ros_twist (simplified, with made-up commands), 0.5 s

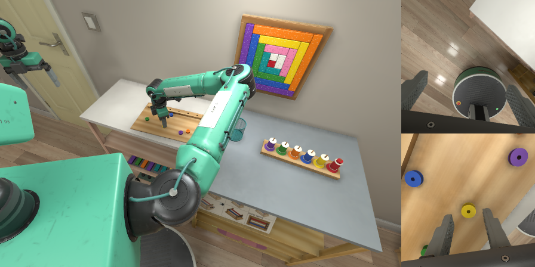R 597 -207 45, 0 1 -100, -97 -25 0, 41. L 637 239 296, 0 0 -100, 0 -100 0, 110. Base. Camera -77 -271 753, 62 -13 -77, -17 -98 2

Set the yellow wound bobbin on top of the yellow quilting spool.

right_twist: {linear: {x: -0.002, y: 0.001, z: -0.042}, angular: {x: 0.00, y: 0.00, z: 0.00}}
right_gripper: {position: 0.041}
left_twist: {linear: {x: 0.000, y: 0.000, z: 0.000}, angular: {x: 0.00, y: 0.00, z: 0.00}}
left_gripper: {position: 0.110}
cmd_vel: {linear: {x: 0.000, y: 0.000}, angular: {z: 0.000}}
